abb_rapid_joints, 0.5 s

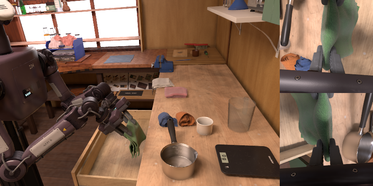R joints 13 7 -30 113 10 -81 -70, 564 -56 974, 65 13 -75, 75 -1 66, 10. L joints 14 6 -30 111 6 -80 -68, 568 36 974, 65 -15 -75, -75 2 -66, 12. Torso joints 753. Base. Camera 746 -791 1514, -14 90 -42, 99 12 -7
T_ROB_R: MoveAbsJ [13.1,7.3,-29.9,112.8,10.4,-81.0,-70.0], vmax, fine, tool0;
T_ROB_R: g_MoveTo 10.4;
T_ROB_L: MoveAbsJ [14.3,5.5,-30.1,110.7,5.7,-80.3,-67.6], vmax, fine, tool0;
T_ROB_L: g_MoveTo 11.6;
Set_torso [753.5];
Set_base [0.0,0.0,0.0];

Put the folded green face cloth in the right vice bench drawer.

T_ROB_R: MoveAbsJ [9.8,4.8,-25.9,106.2,7.6,-74.5,-71.4], vmax, fine, tool0;
T_ROB_R: g_MoveTo 5.8;
T_ROB_L: MoveAbsJ [13.7,4.0,-30.4,102.6,4.8,-74.6,-66.7], vmax, fine, tool0;
T_ROB_L: g_MoveTo 5.6;
Set_base [0.0,0.2,0.0];
